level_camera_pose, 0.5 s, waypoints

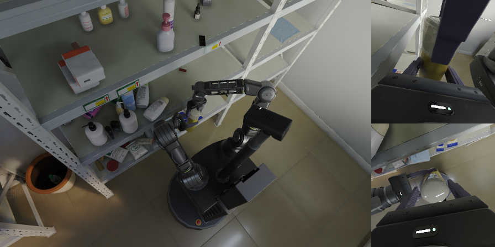R 184 1233 720, 0 100 -1, 86 0 51, 88. L 191 1314 723, 79 39 47, 51 0 -86, 67. Camera 2312, 9 88 46, 99 -10 0
R546808430500600499586500551088 L548829431579539547551500414067

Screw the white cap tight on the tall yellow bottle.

R546808430500600499586500551052 L548828431579538547551500414052
